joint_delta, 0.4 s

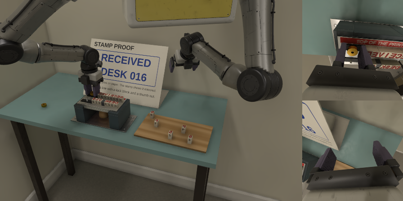R joints -34 1 -24 134 -24 -69 20, 262 -120 961, 57 0 -82, 0 -100 0, 94. L joints 9 55 -57 115 36 -72 -160, 278 289 869, 0 0 -100, -58 -82 0, 32. Torso joints 537. Base. Camera -754 218 1422, 84 -16 -52, -19 -98 0

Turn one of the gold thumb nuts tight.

R500500500501500499500500 L460493564524499464676500 B500500500
